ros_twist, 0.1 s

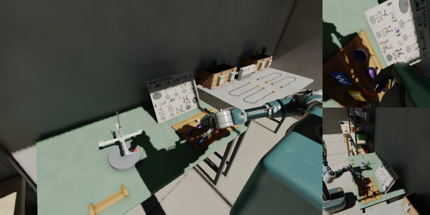R 452 -339 97, -1 -50 -87, 100 -1 -1, 19, tips 15 30 124, 24 64 125, 6 64 126, -10 40 66, -21 39 59. Base. Camera 88 270 683, 67 -49 -56, -58 -81 2

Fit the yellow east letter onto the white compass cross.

twist: {linear: {x: -0.001, y: -0.011, z: -0.034}, angular: {x: 0.00, y: 0.00, z: 0.00}}
gripper: {position: 0.020}
thumb: {thumb_x: 0.000, thumb_y: 0.000, thumb_z: 0.000}
index: {index_x: 0.000, index_y: 0.000, index_z: 0.000}
middle: {middle_x: 0.000, middle_y: 0.000, middle_z: 0.000}
ring: {ring_x: 0.000, ring_y: 0.000, ring_z: 0.000}
little: {little_x: 0.000, little_y: 0.000, little_z: 0.000}
cmd_vel: {linear: {x: 0.000, y: 0.000}, angular: {z: 0.00}}
